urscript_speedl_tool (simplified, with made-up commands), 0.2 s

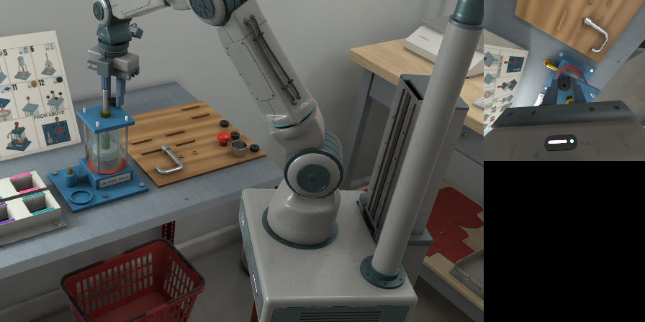R -227 700 1279, 0 100 0, 92 0 -38, 25. Base. Camera 1750, 6 55 83, 99 -12 0

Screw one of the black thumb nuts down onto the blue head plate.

speedl(in_tool([0.000, 0.002, 0.001, 0.03, -0.01, 2.07]), a=5)
rq_move(209)
set_base([0.000, 0.000, 0.00])
